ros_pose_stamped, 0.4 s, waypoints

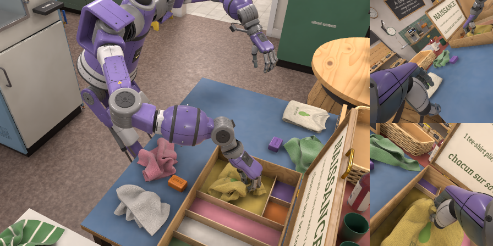R 642 -313 843, -6 0 -100, 100 0 -6, 0, tips 11 50 120, 21 58 125, 3 61 126, -12 54 122. L 521 199 960, 14 -8 -99, -86 49 -16, 46, tips 15 -16 124, 21 -77 126, 4 -78 125, -13 -78 122. Base. Camera 765 -1006 1699, -33 67 -66, 89 45 0
right_pose: {position: {x: 0.6425, y: -0.3133, z: 0.8433}, orientation: {x: -0.707, y: -0.707, z: 0.021, w: 0.020}}
right_gripper: {position: 0.0000}
right_thumb: {thumb_x: 0.0107, thumb_y: 0.0498, thumb_z: 0.1195}
right_index: {index_x: 0.0213, index_y: 0.0576, index_z: 0.1253}
right_middle: {middle_x: 0.0029, middle_y: 0.0610, middle_z: 0.1263}
right_ring: {ring_x: -0.0123, ring_y: 0.0537, ring_z: 0.1221}
left_pose: {position: {x: 0.5212, y: 0.1986, z: 0.9599}, orientation: {x: -0.500, y: 0.862, z: -0.072, w: 0.041}}
left_gripper: {position: 0.0465}
left_thumb: {thumb_x: 0.0149, thumb_y: -0.0161, thumb_z: 0.1244}
left_index: {index_x: 0.0212, index_y: -0.0772, index_z: 0.1256}
left_middle: {middle_x: 0.0041, middle_y: -0.0779, middle_z: 0.1254}
left_ring: {ring_x: -0.0127, ring_y: -0.0782, ring_z: 0.1216}
base: {forward: 0.0000, left: 0.0000, turn_left: 0.000}

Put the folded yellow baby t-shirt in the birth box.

right_pose: {position: {x: 0.6490, y: -0.3132, z: 0.8321}, orientation: {x: -0.707, y: -0.706, z: 0.022, w: 0.025}}
right_thumb: {thumb_x: 0.0203, thumb_y: 0.0772, thumb_z: 0.1023}
right_index: {index_x: 0.0197, index_y: 0.0331, index_z: 0.1130}
right_middle: {middle_x: 0.0046, middle_y: 0.0453, middle_z: 0.1184}
right_ring: {ring_x: -0.0125, ring_y: 0.0525, ring_z: 0.1217}
left_pose: {position: {x: 0.5212, y: 0.1986, z: 0.9596}, orientation: {x: -0.500, y: 0.862, z: -0.072, w: 0.041}}
left_gripper: {position: 0.0467}
left_thumb: {thumb_x: 0.0150, thumb_y: -0.0163, thumb_z: 0.1244}
left_index: {index_x: 0.0212, index_y: -0.0774, index_z: 0.1256}
left_middle: {middle_x: 0.0041, middle_y: -0.0773, middle_z: 0.1253}
left_ring: {ring_x: -0.0127, ring_y: -0.0779, ring_z: 0.1213}
